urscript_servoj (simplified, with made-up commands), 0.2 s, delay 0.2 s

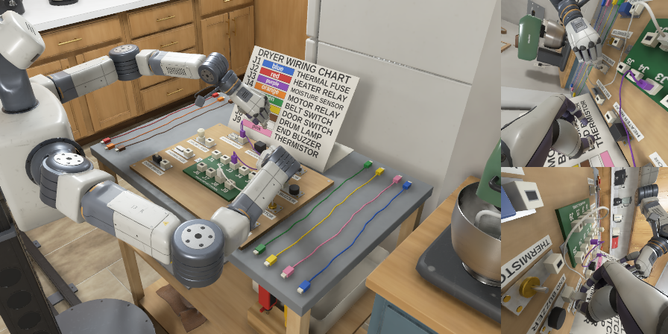R joints 71 68 -72 96 119 -45 -104, 611 -274 59, 70 14 -70, -19 98 1, 4, tips 15 33 124, 15 61 126, 6 45 66, -10 42 59, -21 41 54. L joints 94 12 -86 75 77 -51 -22, 666 -90 122, 49 9 -87, -17 99 0, 10, tips 15 -29 124, 16 -65 125, 6 -44 74, -10 -40 66, -22 -39 60. Torso joints 602. Base. Camera -27 -1065 789, 46 68 -57, 82 -57 -2
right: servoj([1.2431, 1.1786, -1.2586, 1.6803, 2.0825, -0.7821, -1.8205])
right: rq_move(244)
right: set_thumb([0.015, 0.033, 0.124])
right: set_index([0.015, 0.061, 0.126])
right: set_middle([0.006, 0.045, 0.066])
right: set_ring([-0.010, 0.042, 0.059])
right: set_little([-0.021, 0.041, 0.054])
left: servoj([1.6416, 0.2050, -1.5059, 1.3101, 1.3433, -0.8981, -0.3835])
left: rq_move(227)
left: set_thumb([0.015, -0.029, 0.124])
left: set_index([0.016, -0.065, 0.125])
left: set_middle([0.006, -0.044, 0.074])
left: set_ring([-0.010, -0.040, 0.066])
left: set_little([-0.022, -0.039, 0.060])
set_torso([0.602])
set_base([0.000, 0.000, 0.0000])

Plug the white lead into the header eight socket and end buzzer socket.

right: servoj([1.4115, 1.0321, -1.3502, 1.4802, 2.0664, -1.1021, -1.5843])
right: rq_move(255)
right: set_thumb([0.016, 0.039, 0.123])
right: set_index([0.017, 0.055, 0.124])
right: set_middle([0.006, 0.045, 0.065])
right: set_ring([-0.010, 0.042, 0.058])
right: set_little([-0.022, 0.041, 0.054])
left: servoj([1.6419, 0.2047, -1.5054, 1.3085, 1.3449, -0.8985, -0.3852])
left: set_index([0.015, -0.064, 0.125])
left: set_ring([-0.010, -0.040, 0.065])
left: set_little([-0.021, -0.039, 0.060])
set_base([0.000, 0.000, 0.0001])
